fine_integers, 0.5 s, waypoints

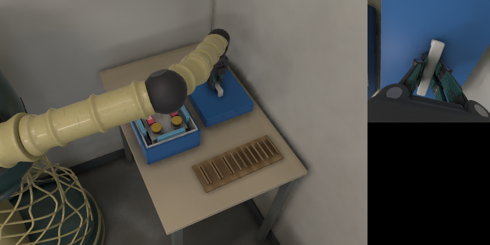R 915 -120 84, 1 0 -100, 99 -11 1, 19. Base. Camera 278 -939 1161, 31 52 -79, 86 -51 0
91459,-11999,8441,23348,20917,57,1854,0,0,0

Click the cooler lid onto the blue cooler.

89741,-12105,19019,23335,20908,75,0,0,0,2
